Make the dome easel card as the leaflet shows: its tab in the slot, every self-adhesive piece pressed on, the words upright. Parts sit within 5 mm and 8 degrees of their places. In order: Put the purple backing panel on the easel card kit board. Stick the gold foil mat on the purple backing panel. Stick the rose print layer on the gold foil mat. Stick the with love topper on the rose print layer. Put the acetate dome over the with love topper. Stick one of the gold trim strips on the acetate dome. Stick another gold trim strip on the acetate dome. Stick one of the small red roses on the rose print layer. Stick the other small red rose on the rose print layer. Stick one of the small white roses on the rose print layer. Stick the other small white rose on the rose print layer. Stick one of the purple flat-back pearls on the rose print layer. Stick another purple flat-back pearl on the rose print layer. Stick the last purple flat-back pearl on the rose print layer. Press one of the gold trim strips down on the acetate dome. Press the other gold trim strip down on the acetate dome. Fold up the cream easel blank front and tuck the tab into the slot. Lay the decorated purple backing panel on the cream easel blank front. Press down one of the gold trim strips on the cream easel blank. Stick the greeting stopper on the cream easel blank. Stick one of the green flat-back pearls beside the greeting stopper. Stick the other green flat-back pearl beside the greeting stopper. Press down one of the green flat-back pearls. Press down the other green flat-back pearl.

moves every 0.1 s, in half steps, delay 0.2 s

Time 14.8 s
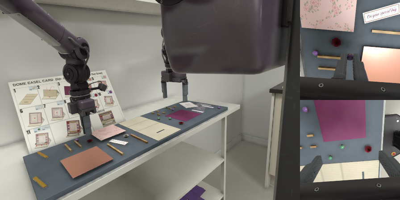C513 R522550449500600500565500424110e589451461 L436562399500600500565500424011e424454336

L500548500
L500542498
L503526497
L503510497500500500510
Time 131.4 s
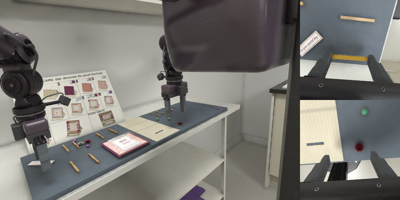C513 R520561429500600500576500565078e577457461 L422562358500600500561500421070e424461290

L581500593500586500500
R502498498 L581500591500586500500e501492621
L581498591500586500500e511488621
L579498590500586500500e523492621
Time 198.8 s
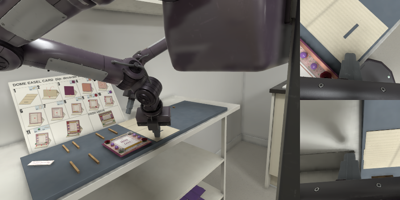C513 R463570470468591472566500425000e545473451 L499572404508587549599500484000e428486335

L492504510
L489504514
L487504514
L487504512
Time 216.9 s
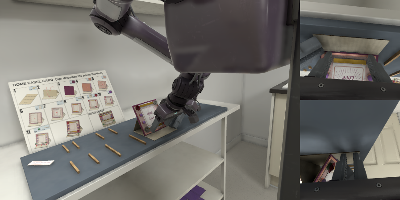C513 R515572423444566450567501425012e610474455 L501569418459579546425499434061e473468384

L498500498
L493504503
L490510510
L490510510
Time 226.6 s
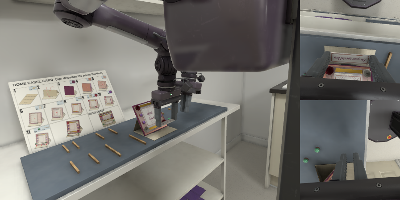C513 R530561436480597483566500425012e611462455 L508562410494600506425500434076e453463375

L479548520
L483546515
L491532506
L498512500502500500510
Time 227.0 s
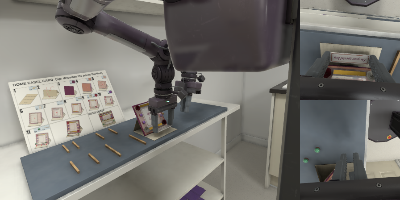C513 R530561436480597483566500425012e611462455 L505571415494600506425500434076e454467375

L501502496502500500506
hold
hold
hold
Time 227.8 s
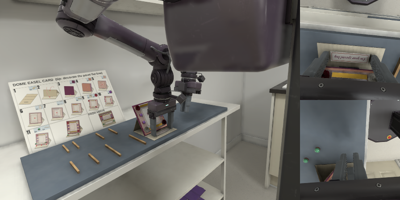C513 R530561436480597483566500425012e611462455 L504572415494600507425500434075e454469375

hold
L500500498
L500506498
L500510498
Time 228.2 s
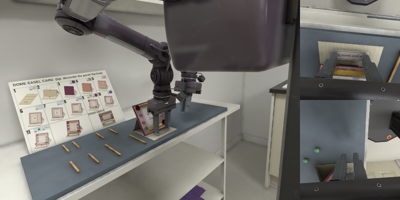C513 R530561436480597483566500425012e611462455 L504571415494600507425500434049e454468374

L500512498
L501512496
hold
hold
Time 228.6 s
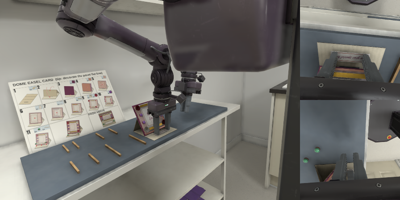C513 R530561436480597483566500425012e611462455 L504573416494600507425500434048e454469375

L499510496
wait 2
R491500506506470499509 L499482496
R481500512514440501500 L495456493
R476498517518426502500e439480518 L478440479
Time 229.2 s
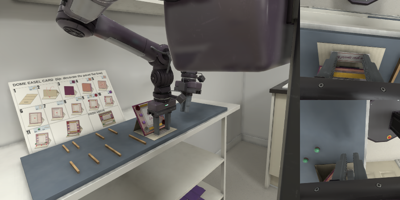C513 R530561436480597483566500425012e611462455 L504573416494600507425500434048e454469375

R476500515518422500500 L456442456
R474500515518420500500 L436464435e436468444
R476500517518418502500 L418488423e428476425
R475500521520418502500 L406498431497500497500e428482413
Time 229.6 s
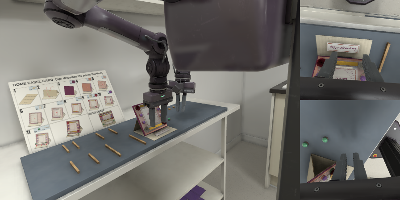C513 R526562440488598486595507470012e599459459 L499562411494600507425500434049e447462370

R475500521520418502500 L397500454e442486416
R475500521518418500500e460498504 L391500485495500497500
R475500521518420500500e465504503 L392500508491500494500
R475500519518424502500e467496501 L411498516491500494500
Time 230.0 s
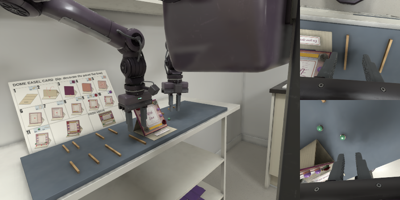C513 R520562445493600495594508533021e588455461 L478561398495600506425500434049e432458352

R478500518516434503500e474490499 L434498515495500495500
R490500508508462502500 L466500507
R500498500502488500500
R501496496502498500500 L502496498
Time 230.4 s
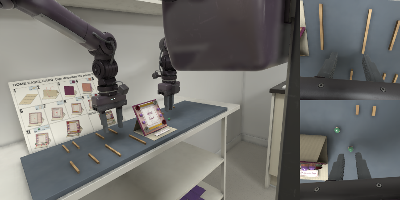C513 R514563450493600504561501579021e581455461 L458561401500600500425500434049e428456343

hold
hold
hold
hold
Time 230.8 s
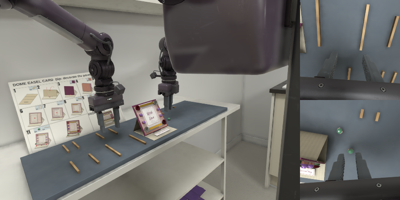C513 R514562450493600505556500583021e581454461 L457561401500600500425500434049e427456342

R502498498
R504498499
hold
hold
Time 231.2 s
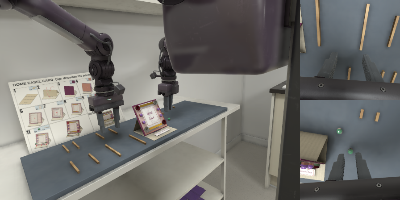C513 R514562450493600505556500583021e581454461 L457561401500600500425500434049e427456342

hold
R500518498e493522503
R500538498e497538503
R502544498e491534502
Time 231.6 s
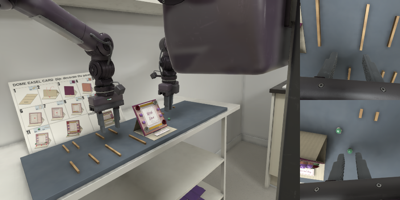C513 R514563450493600505556500583021e581454461 L457561401500600500425500434049e427456342

R502540498e487526501
R500524498
R503514495
hold
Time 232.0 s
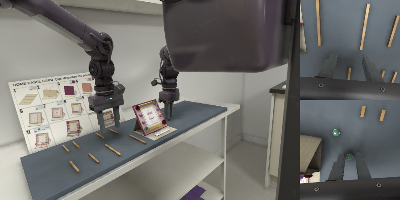C513 R514572450493600505556500583021e580461461 L457561401500600500425500434049e427456343

hold
R500498498500500500488
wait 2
R500498498
hold
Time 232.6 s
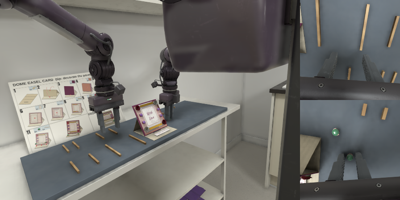C513 R514573450493600505556500583021e579462461 L457561401500600500425500434049e427456343

hold
R500494498
R500472498
R504450491500502500500
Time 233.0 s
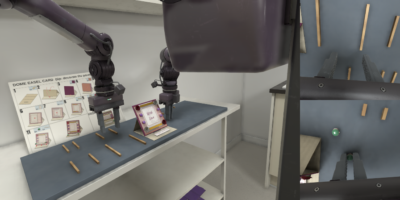C513 R514573450493600505556500583011e579462461 L457561401500600500425500434049e427456343

R518450461500514500500
R532462427500526500500
R522478405500530500500
R505492399500530500500
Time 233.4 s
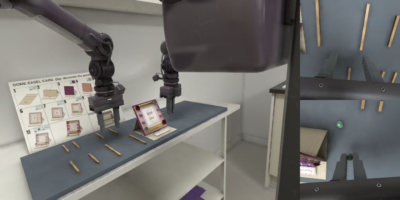C513 R517564444493600505562500578011e583459461 L457561401500600500425500434049e427456343

R478498420500518500500e427506497
R462500447500508498500
R472500476
hold
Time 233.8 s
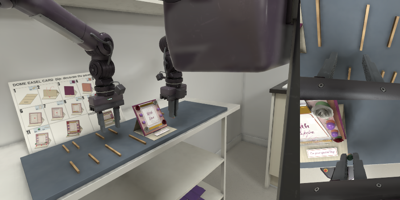C513 R515562426494600507575500567011e574460461 L457561401500600500425500434049e427456343

hold
hold
hold
hold
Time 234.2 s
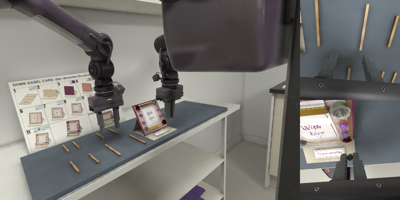C513 R513562424495600507575500566011e569460460 L457561401500600500425500434049e427456343

R499520496
R501540496
R503544497
R503540497
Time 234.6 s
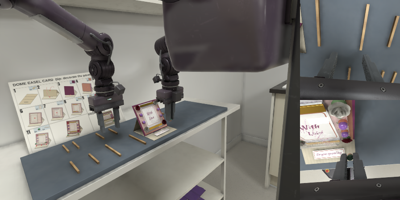C513 R513566424495600507575500566011e568461460 L457561401500600500425500434049e427456343

R502530498
R500518498
hold
R500506498500500500506
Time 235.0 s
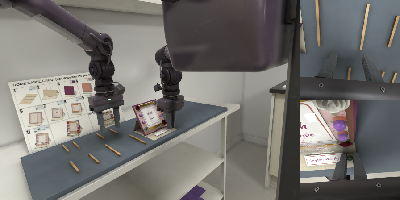C513 R513573424495600507575500566011e567467460 L457561401500600500425500434049e427456343

R500504498
R500500498
R500498498
hold
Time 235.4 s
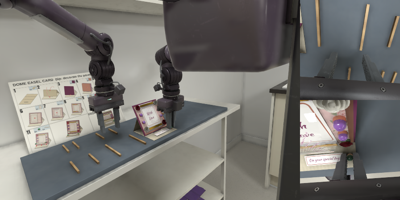C513 R513573424495600507575499566011e566467460 L457561401500600500425500434049e427456343

hold
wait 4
R504500499
hold
hold
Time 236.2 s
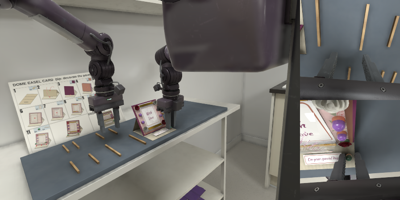C513 R513573424494600507575500566017e567467460 L457561401500600500425500434049e427456343

hold
R502466498
R504438501500500500504
R516446510e532464505 Le502500502
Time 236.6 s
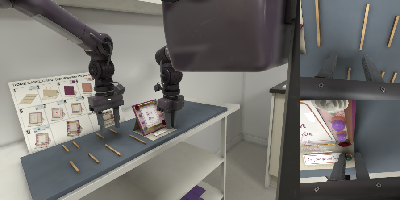C513 R514572424495600507575499566017e567467460 L457561401500600500425500434049e427456343

R532470523500494500500e546474506
R531486545500472500500e562482505
R519496563500450500500e561484503
R493500560500432500500e533486501 Le502506502
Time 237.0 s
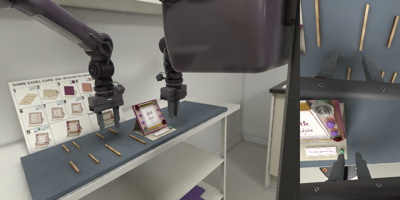C513 R518562428494600507572500570021e574460461 L457561401500600500425500434049e427455343

R467500548500422500500e494484499
R455498539500420500500
R451496539500418500500
R455498538500418500500
